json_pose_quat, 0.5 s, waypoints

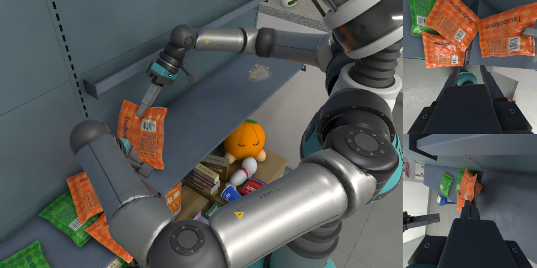R 517 -25 238, 33 57 -75, -8 -78 -63, 2. L 444 166 223, 7 -46 -88, -2 -89 46, 50. Camera 125 575 799, 25 -69 -68, -94 -35 1
{"right": {"position": [0.517, -0.025, 0.238], "rotation": [0.321, -0.932, 0.092, -0.143], "gripper": 0.002}, "left": {"position": [0.444, 0.166, 0.223], "rotation": [0.238, 0.971, -0.003, 0.034], "gripper": 0.050}}

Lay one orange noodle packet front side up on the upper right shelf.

{"right": {"position": [0.456, -0.206, 0.244], "rotation": [0.054, -0.990, 0.105, -0.078], "gripper": 0.001}, "left": {"position": [0.431, 0.271, 0.082], "rotation": [0.467, 0.881, -0.005, 0.075]}}
